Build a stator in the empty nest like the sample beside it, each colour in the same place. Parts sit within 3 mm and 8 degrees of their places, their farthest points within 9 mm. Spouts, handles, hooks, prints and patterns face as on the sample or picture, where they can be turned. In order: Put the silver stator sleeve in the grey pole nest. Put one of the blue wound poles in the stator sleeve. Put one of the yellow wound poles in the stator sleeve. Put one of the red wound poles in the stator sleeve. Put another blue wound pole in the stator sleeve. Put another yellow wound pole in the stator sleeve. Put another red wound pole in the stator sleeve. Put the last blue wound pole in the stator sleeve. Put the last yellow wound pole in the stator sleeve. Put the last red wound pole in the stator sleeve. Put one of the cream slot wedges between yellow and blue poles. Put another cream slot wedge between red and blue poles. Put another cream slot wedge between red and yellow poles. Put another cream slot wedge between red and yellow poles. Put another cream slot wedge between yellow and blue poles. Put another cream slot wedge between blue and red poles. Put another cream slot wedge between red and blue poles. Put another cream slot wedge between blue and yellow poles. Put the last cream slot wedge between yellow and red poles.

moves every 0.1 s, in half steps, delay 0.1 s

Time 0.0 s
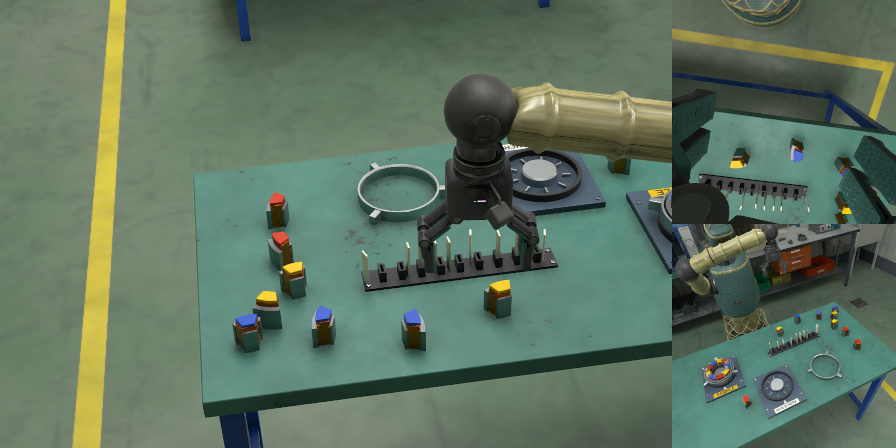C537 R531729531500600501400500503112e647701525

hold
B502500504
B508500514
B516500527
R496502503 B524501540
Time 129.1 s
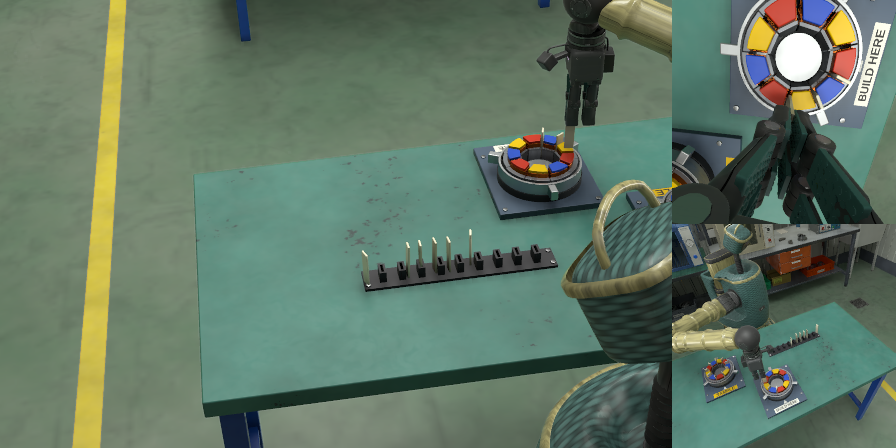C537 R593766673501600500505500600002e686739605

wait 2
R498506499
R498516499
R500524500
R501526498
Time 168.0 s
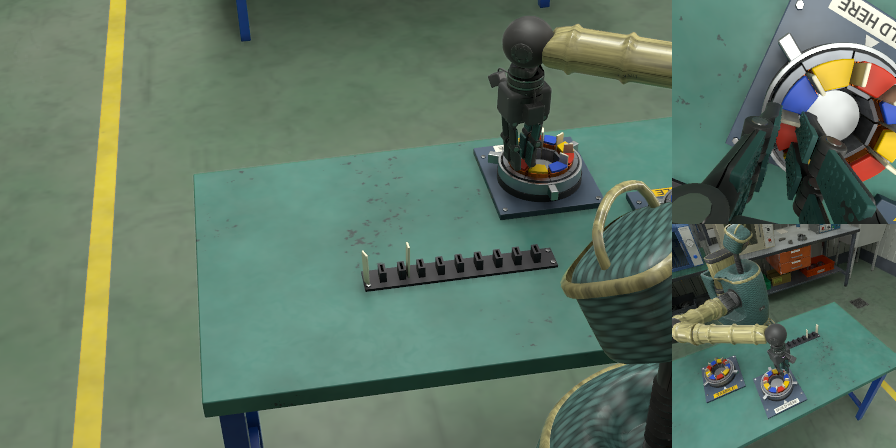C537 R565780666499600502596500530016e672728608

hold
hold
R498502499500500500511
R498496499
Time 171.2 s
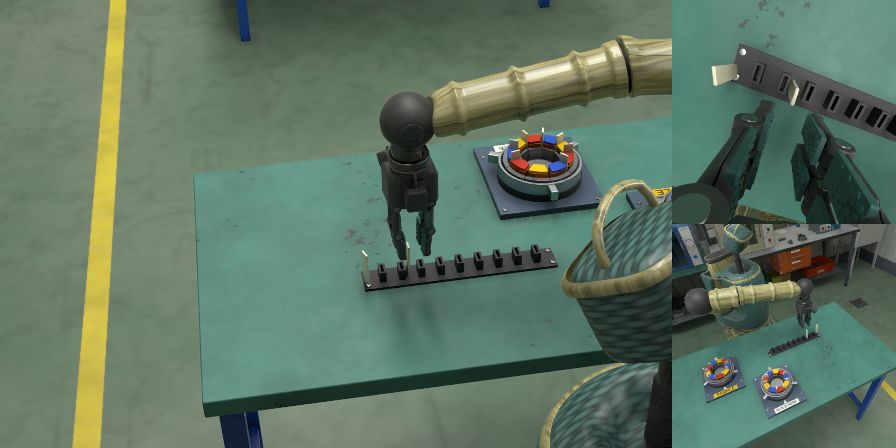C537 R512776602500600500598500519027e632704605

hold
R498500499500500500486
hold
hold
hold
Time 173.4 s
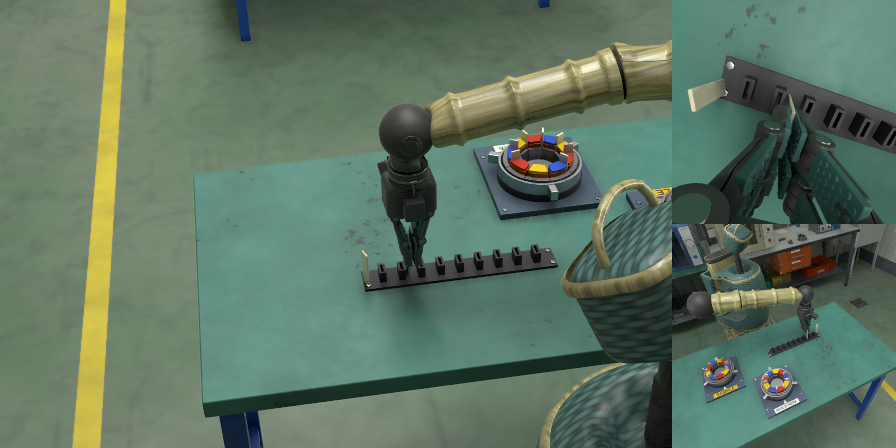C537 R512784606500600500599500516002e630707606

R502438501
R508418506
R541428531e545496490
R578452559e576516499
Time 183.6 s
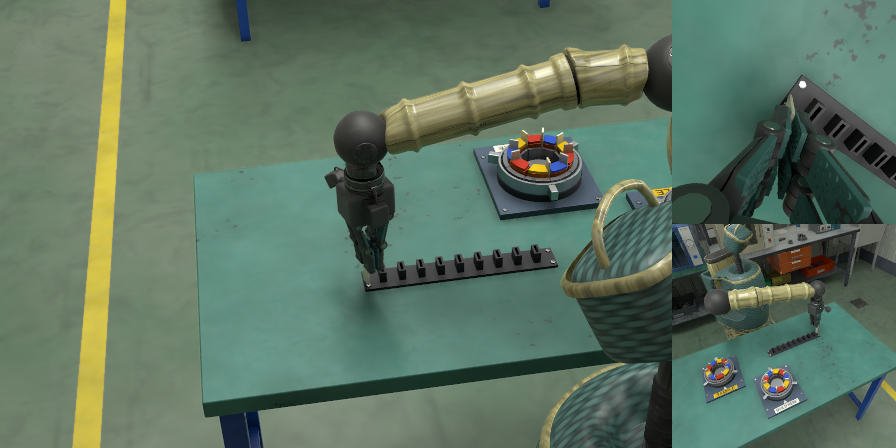C537 R495782602500600500590500544002e614707607

R505422503500502500500
R537430529500512500500
R573450557500522500500e574496498
R593470573500532500500e588506502
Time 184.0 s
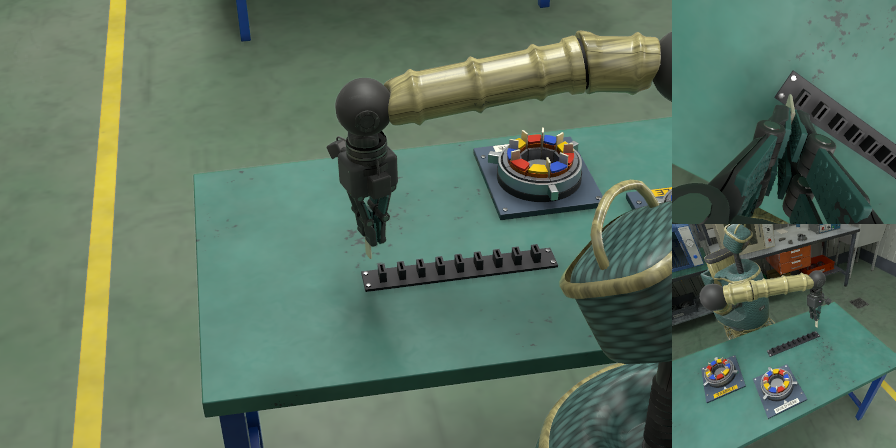C537 R500767606500600500593500538002e623703604

R597484575501538498500
R593490573501540498500
R594492572501540498500
R595494574501540498500
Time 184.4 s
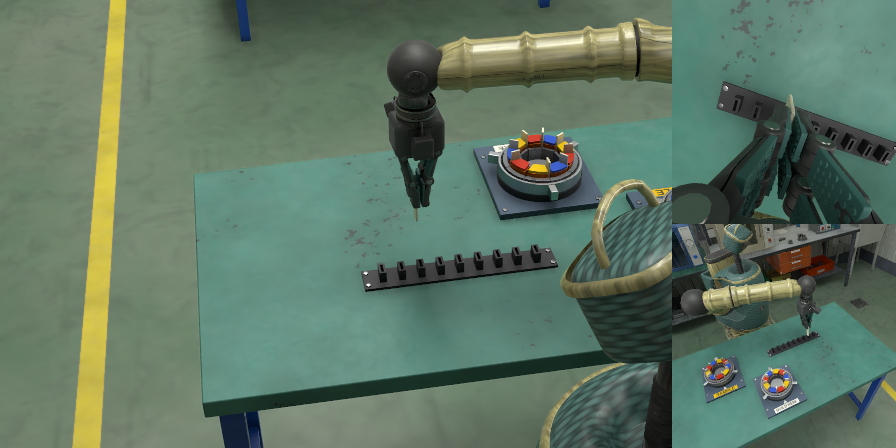C537 R521763623500600500599500510002e642705604

R595496574501540498500
R595498574501540498500e571522494
R595500574501540498500
R594502576500540500500
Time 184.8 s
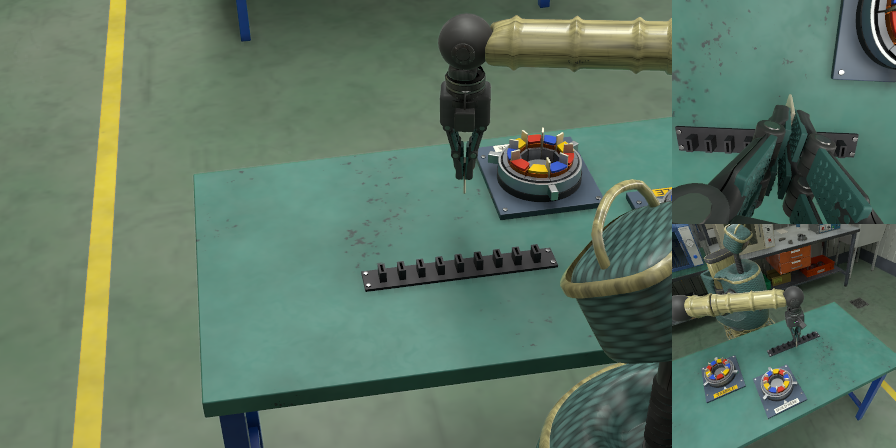C537 R542763640500600500598500480002e658710602

R592502573501540498500
R584506565501536498500
R571508556503530499500
R548510539501522498500
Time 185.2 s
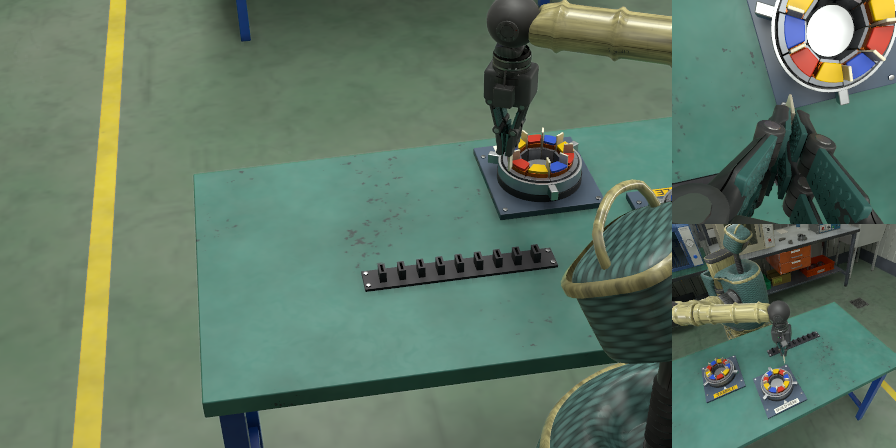C537 R562764655499600499588500453002e670714601

R527508522501514498500
R509506509
R502500501
hold
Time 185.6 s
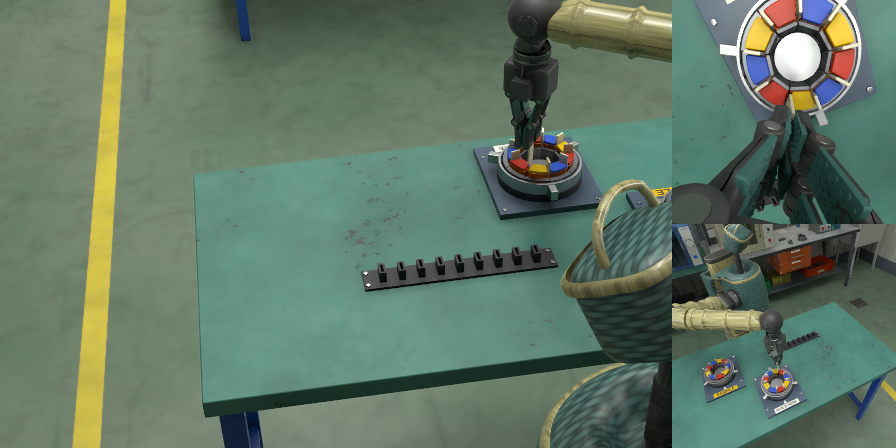C537 R567766660500600500584500446002e672715600

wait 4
R496498498
hold
hold
hold
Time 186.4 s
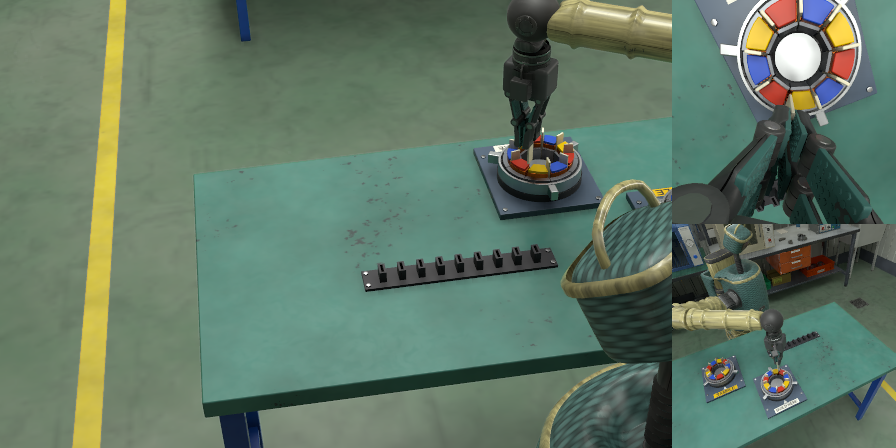C537 R567765660500600500584500446002e671714600

R499508497e506512505
R499516497501500503500e509514504
R501524498e509512504
R501526498
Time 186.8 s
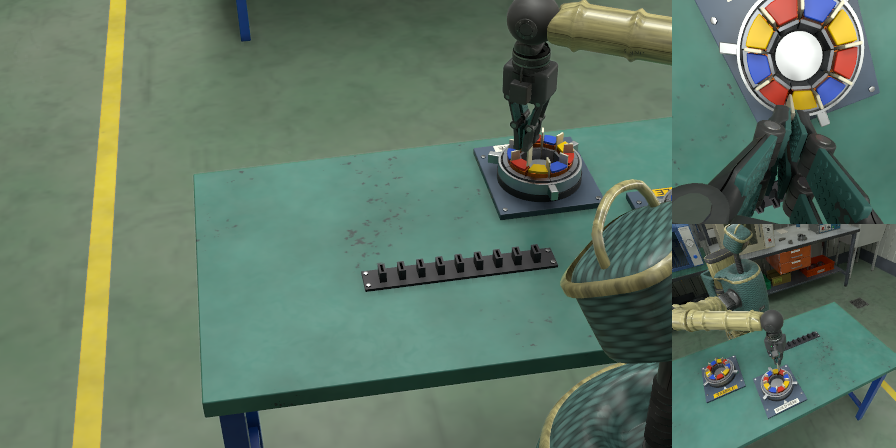C537 R567768660499600500584501446002e673717601

R498532499
R500542500
R500544500
R500538500497500501500
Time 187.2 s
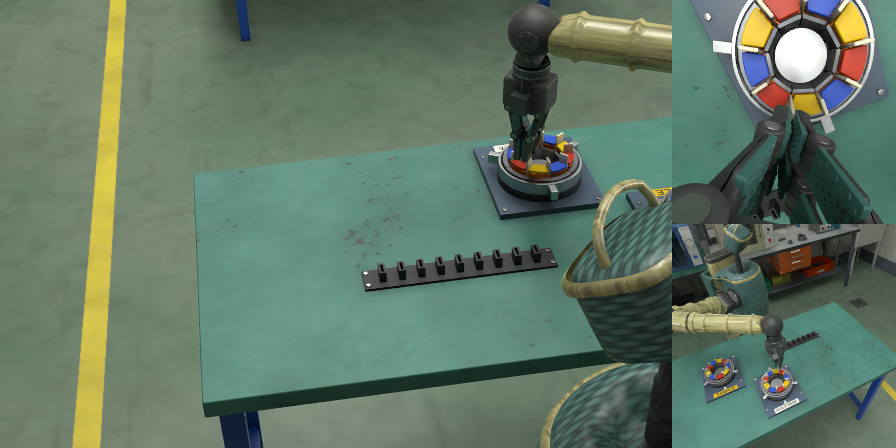C537 R567775660499600501584501446002e673719602

R500532500
R500530500
R501528498
R499528497
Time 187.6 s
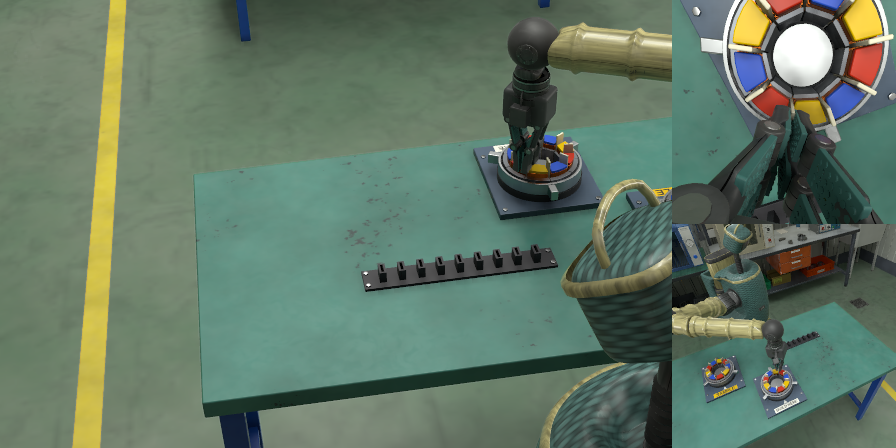C537 R567779660499600501584501446002e674720603

R498526499
R500532500
R500538500
hold
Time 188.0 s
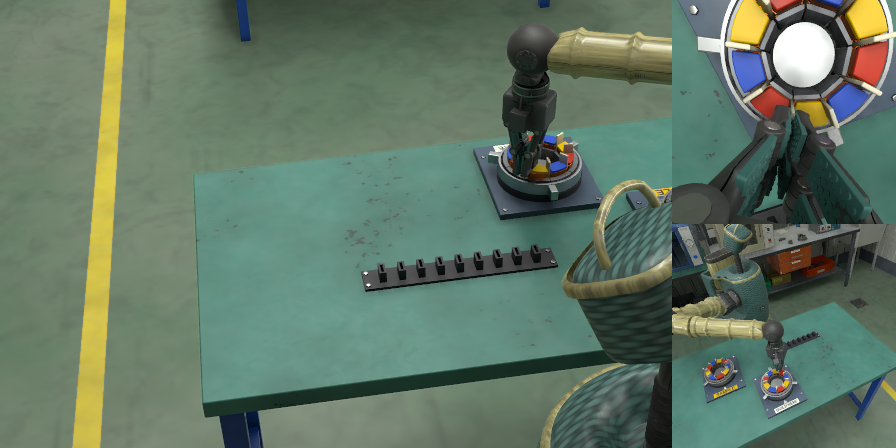C537 R567780659499600502584502446002e674720603

R502524501
R502508501
R502504501
R500504500
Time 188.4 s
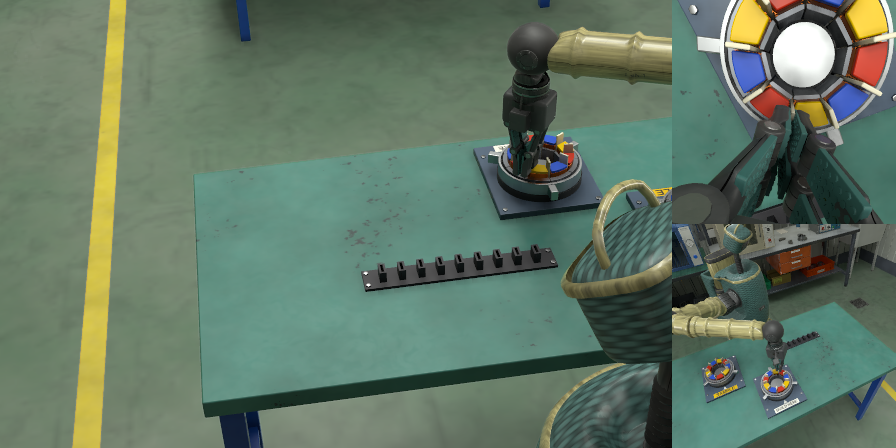C537 R567780660499600500584501446002e674720603

hold
hold
R498502499500500500510
R498498499500500500507
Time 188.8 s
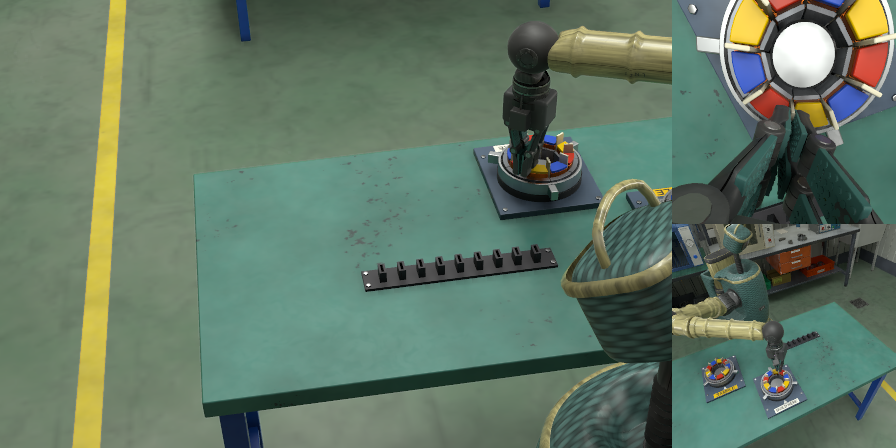C537 R567780660499600501584501446003e674720603

R499486497
R501474498
R498468499
R498472499
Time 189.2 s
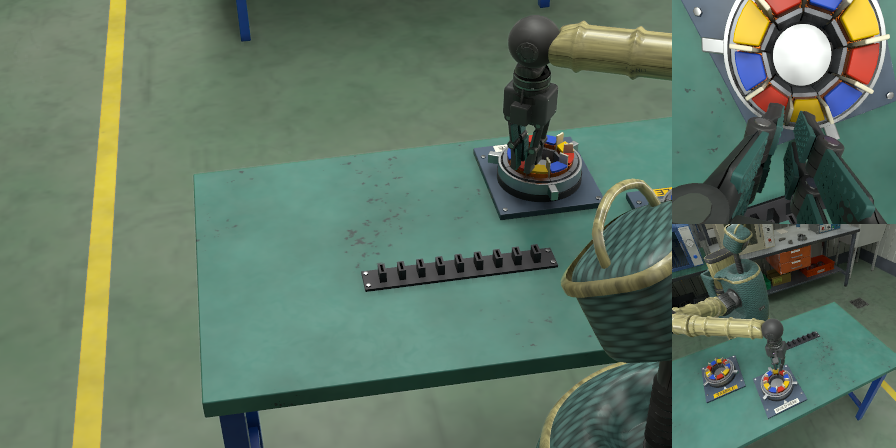C537 R567776660499600500584501446013e673719602

R498482499
hold
hold
hold
hold
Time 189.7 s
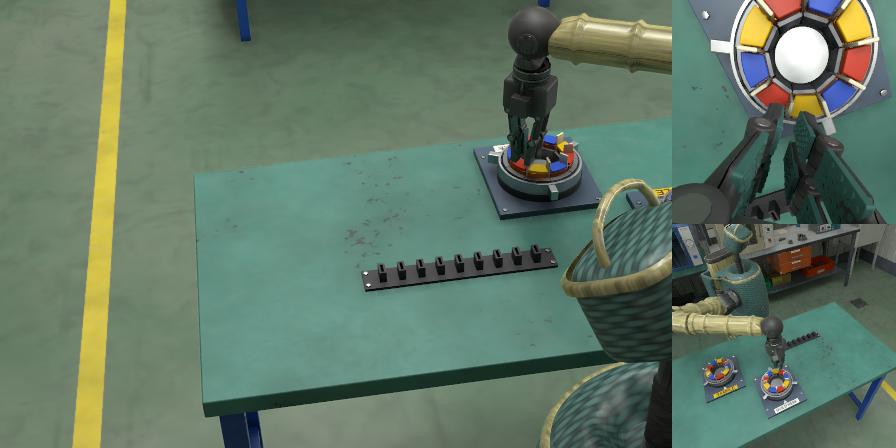C537 R567773660499600500584501446013e673718602

R498502499500500500540
R498504499501500498540
R499506497501500498540
R499506497498500499540
R501506498498500499540
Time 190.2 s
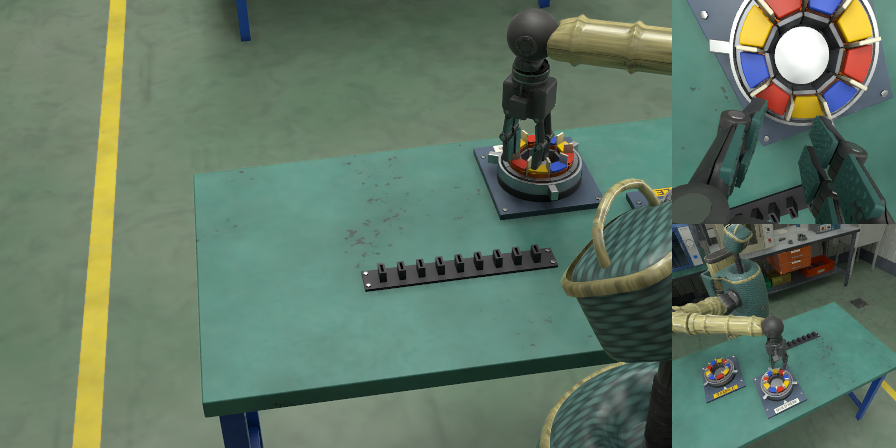C537 R567774659500600500584501446058e673718602

R500504500501500498540
R498502499501500498528
R498500499500500500500
R500500500
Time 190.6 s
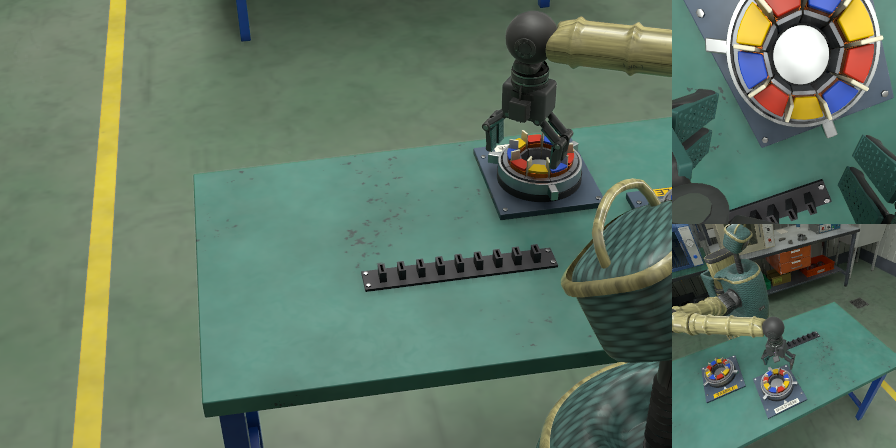C537 R567775659500600500584500446112e672718602

hold
hold
hold
R499506497
R499518497
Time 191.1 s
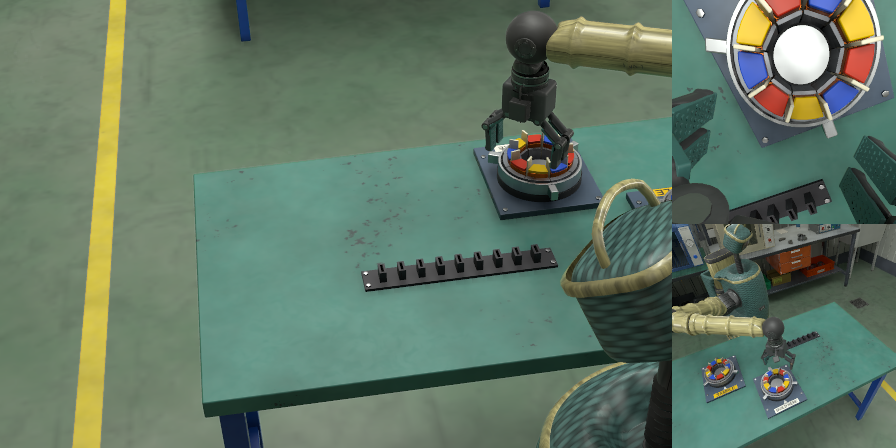C537 R567776659500600500584500446112e673718602

R498534499
R498544499
R498546499e506524510
R500542500e507522508
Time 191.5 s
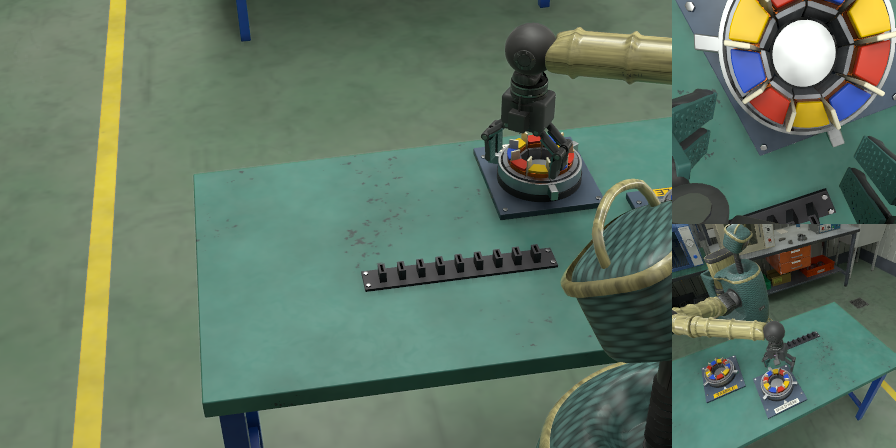C537 R567783659500600500584500446112e673721604

R500532500
R499524497
R499524497
R501526498
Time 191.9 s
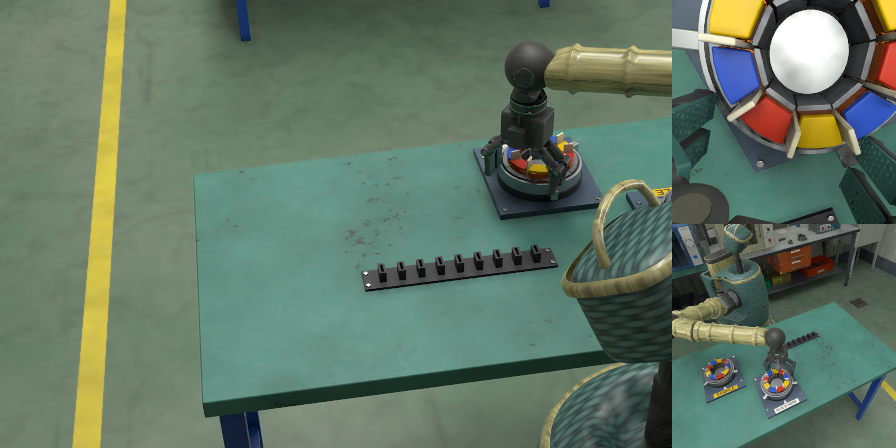C537 R567790659500600501584500446112e673723605

R501536498
R498544499497500501500
hold
R501544498
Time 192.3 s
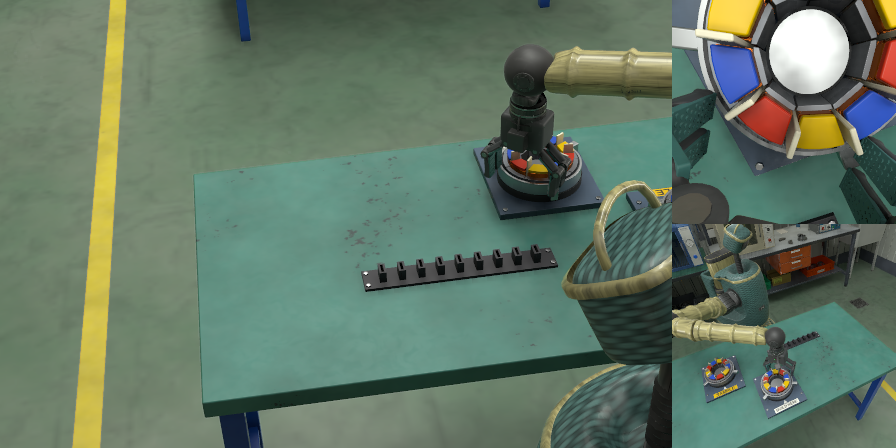C537 R567790659501600503584501446112e673723605

R501544498
hold
hold
R498536499496500503500
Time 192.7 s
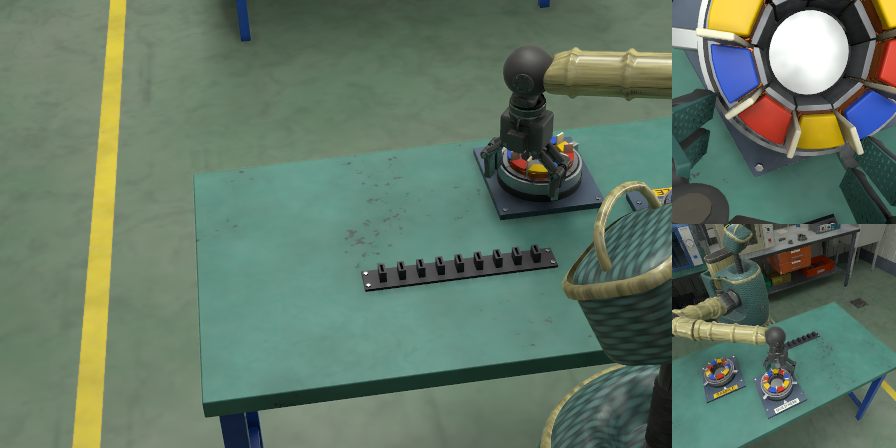C537 R567790659502600504584501446112e673723605

R499524497500500500500
R499506497
R499484497
R498450499
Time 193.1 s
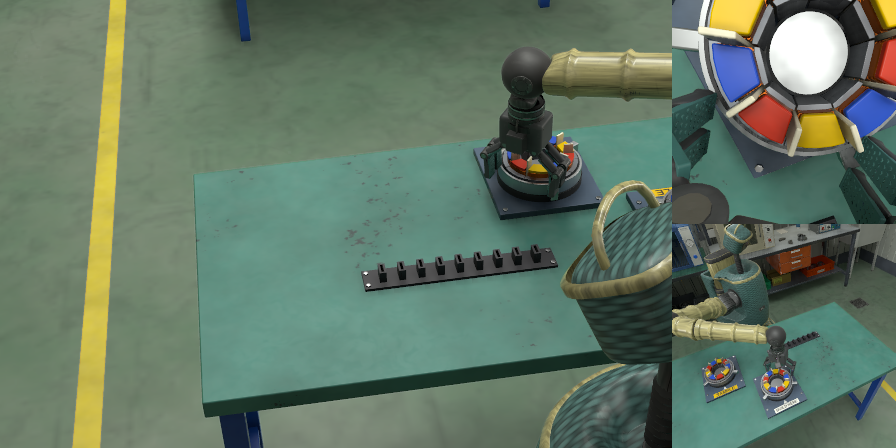C537 R567788659502600504584500446112e673722604

R500418500
R504404506
R509406518
R521414535e495484493
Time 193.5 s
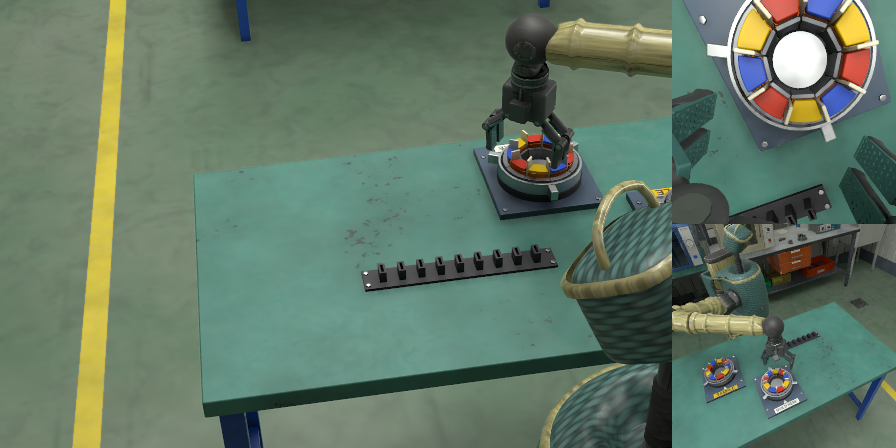C537 R568767662501600504584501446112e672716601

R529426545
R530448548
R528466544
R520482532
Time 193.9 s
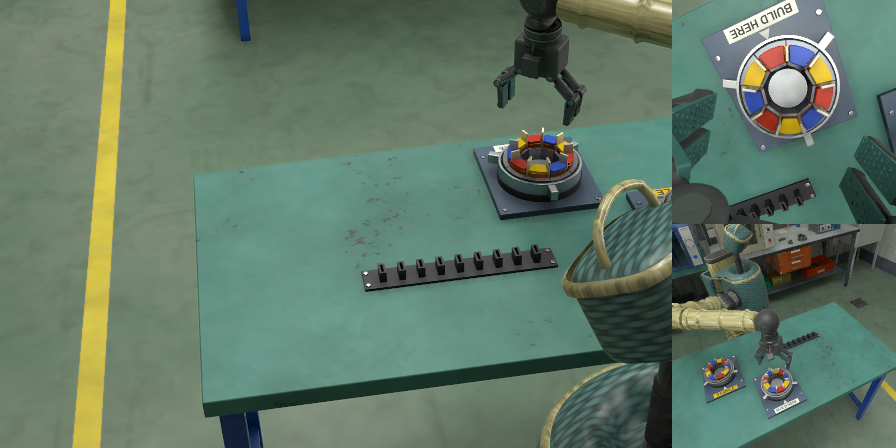C537 R574758671501600503584501446112e671714600

R513490519
hold
R500498500
hold
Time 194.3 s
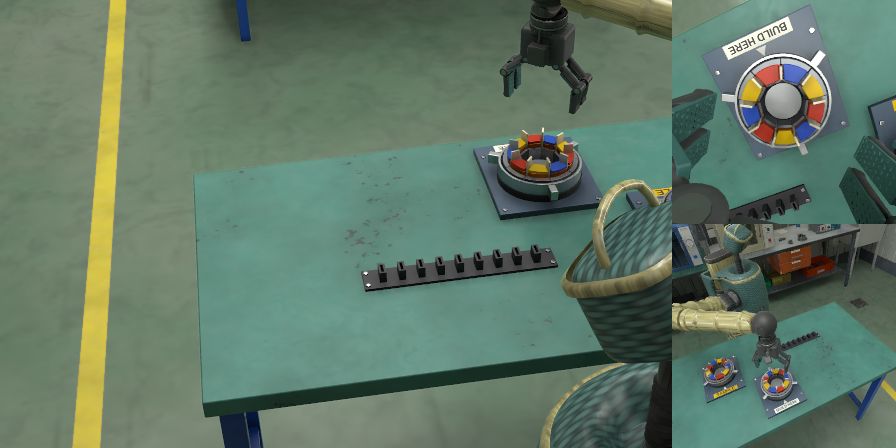C537 R576756674502600504584501446112e671714600

hold
hold
hold
hold
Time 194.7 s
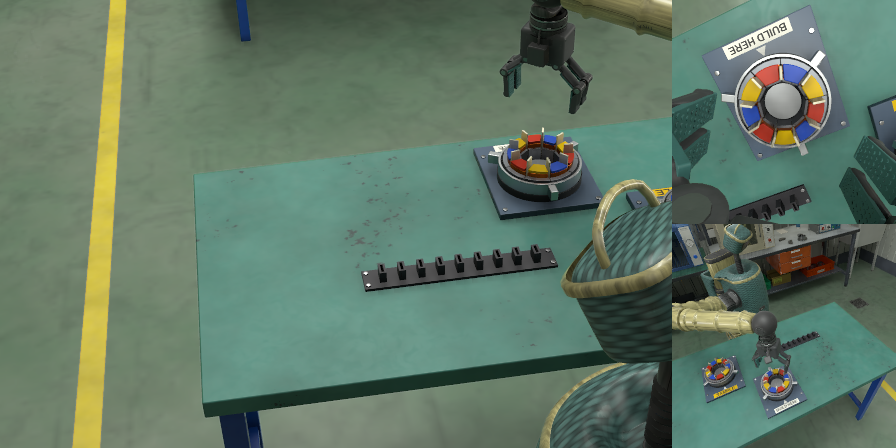C537 R576756674502600504584501446112e671714600

hold
hold
hold
hold
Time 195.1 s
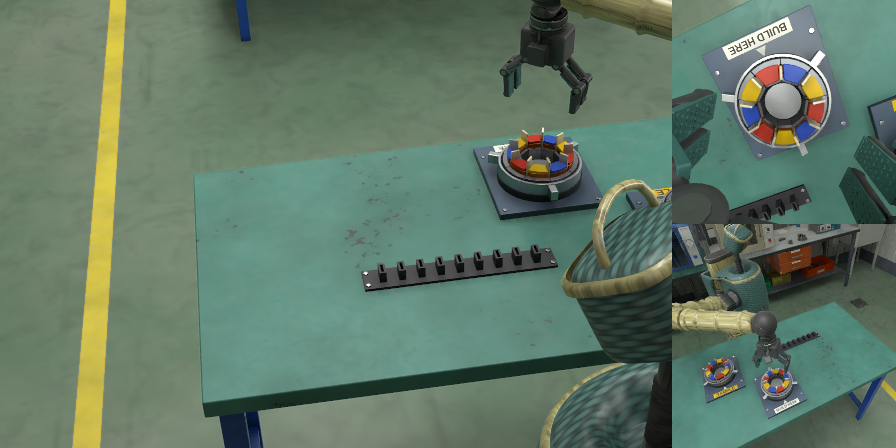C537 R576756674502600504584501446112e671714600

done
